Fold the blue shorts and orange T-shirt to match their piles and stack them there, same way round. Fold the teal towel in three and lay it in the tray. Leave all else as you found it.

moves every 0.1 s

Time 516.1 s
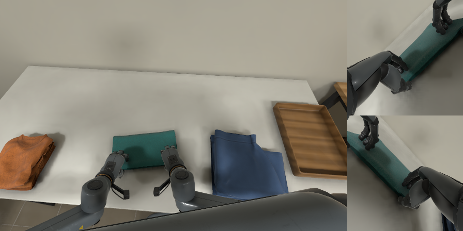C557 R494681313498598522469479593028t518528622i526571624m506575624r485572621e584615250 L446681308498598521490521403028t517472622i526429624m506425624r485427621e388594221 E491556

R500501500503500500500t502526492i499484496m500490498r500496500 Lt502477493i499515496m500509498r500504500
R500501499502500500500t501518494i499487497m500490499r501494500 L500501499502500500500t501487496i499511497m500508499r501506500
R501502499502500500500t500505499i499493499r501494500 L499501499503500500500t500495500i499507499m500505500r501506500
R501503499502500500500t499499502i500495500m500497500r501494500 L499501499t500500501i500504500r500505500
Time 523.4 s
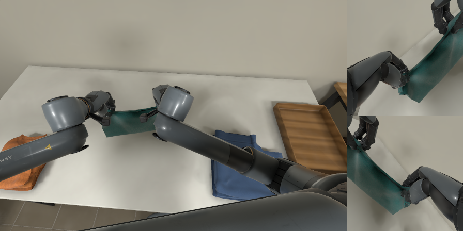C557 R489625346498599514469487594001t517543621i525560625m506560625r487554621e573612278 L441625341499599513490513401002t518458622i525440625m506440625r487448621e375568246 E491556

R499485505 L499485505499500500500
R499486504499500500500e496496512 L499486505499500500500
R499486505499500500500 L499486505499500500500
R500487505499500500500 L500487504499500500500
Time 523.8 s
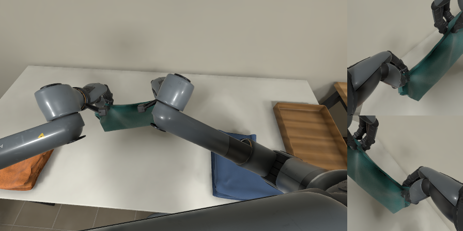C557 R488618348498599512469488594001t517543621i525560625m506560625r487554621e571610282 L441618343499599511490511401002t518458622i525440625m506440625r487448621e375565248 E491556

R500487503499500500500 L500488503
R500492501 L500492501
L500497500
hold
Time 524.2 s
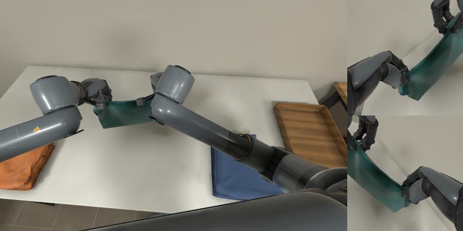C557 R488615349498599511469489594001t517543621i525560625m506560625r487554621e569609284 L441615344499599511490511401002t518458622i525440625m506440625r487448621e375563249 E491556

hold
hold
hold
hold
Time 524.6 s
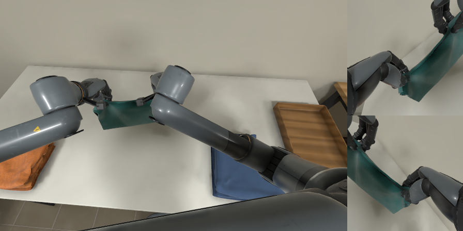C557 R488615349498599511469489594001t517543621i525560625m506560625r487554621e569609284 L441615344499599511490511401002t518458622i525440625m506440625r487448621e375564249 E491556

hold
hold
hold
hold
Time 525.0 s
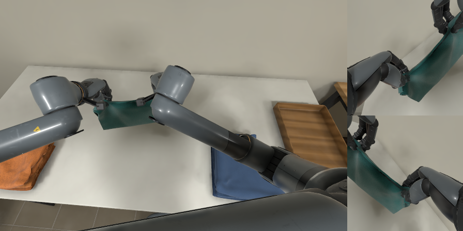C557 R488615349498599511469489594001t517543621i525560625m506560625r487554621e569609284 L441615344499599511490511401002t518458622i525440625m506440625r487448621e375564249 E491556

hold
B500500499
B499500496
B498500491
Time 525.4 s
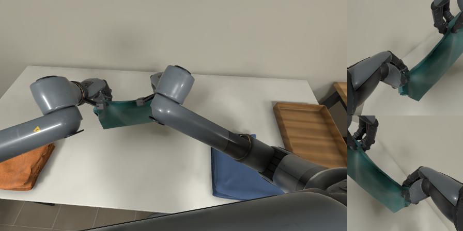C557 R488615349498599511469489594001t517543621i525560625m506560625r487554621e569609284 L441615344499599511490511401002t518458622i525440625m506440625r487448621e375564249 E491556

B498500485
B497500479
R502500500 B496500473
L501499500499501500500 B494500467
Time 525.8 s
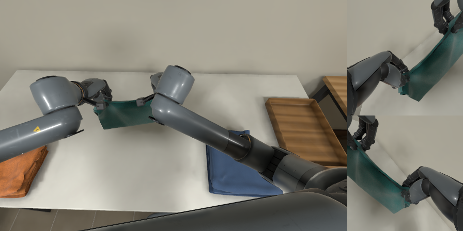C557 R488615349498599511469489594001t517543621i525560625m506560625r487554621e570609284 L441615344499599511490511401002t518458622i525440625m506440625r487448621e375564249 E491556

L501499500 B493500462
B493500458
L501500499 B492500454
Rm500489495 B491500449
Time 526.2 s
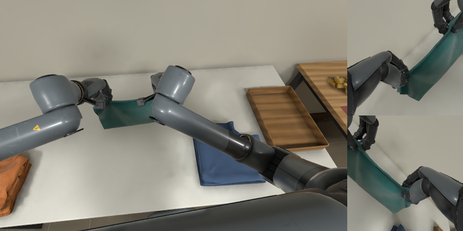C557 R488615349498599511469489594001t517543621i525560625m506560625r487554621e569609284 L441615344499599510490510401002t519458622i525440625m506440625r487448621e375563249 E491556

B491501444
B490501439
B489501435
L501499500 B488501432
